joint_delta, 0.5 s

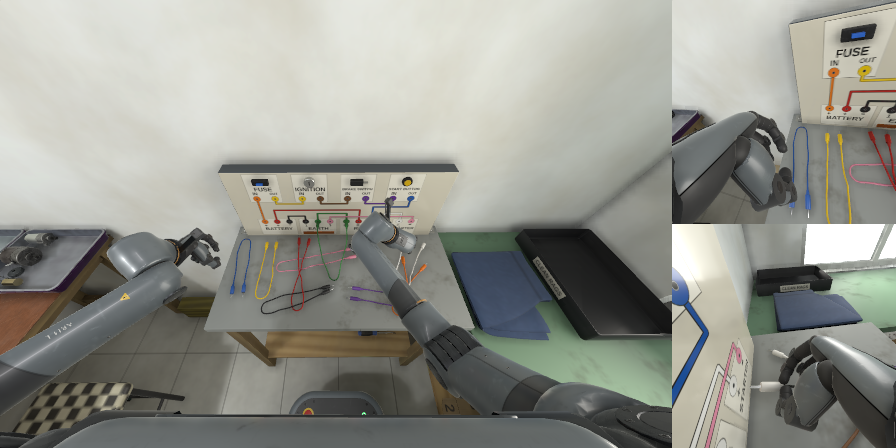R joints 23 3 -23 67 -28 -91 156, 623 -234 52, 58 -10 -81, -40 -90 -18, 0, tips 16 37 107, 24 52 109, 6 45 65, -13 42 58. L joints -19 70 -9 131 30 -56 89, 472 331 169, 12 -36 -92, -82 -56 11, 11, tips 17 -27 107, 26 -65 109, 6 -44 75, -13 -40 67. Torso joints 746. Base. Head 0 49. Camera 129 0 698, 66 0 -75, 0 -100 0

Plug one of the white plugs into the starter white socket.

R540495480425472483523500t502503498i500496498m500500500r500500500 L501500499499501500499500t500500500i500499500m500500499r500499500 B500500500 E501500
